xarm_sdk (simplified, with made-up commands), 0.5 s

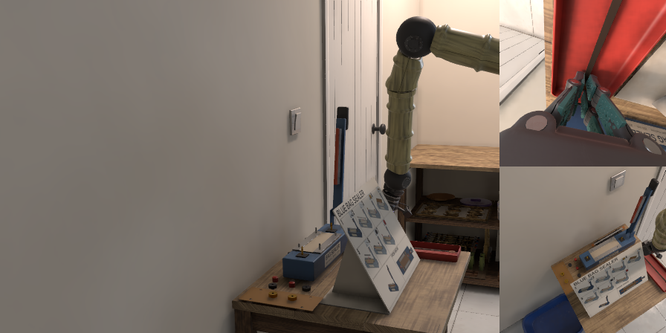R 488 -738 34, 25 -22 -94, 66 75 0, 7. Base. Camera 1432 1054 691, -27 -94 -19, -96 28 -3
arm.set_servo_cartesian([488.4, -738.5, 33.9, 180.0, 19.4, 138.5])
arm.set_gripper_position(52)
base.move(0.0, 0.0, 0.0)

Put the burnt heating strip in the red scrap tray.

arm.set_servo_cartesian([487.7, -737.8, 31.5, 180.3, 19.9, 138.6])
arm.set_gripper_position(129)
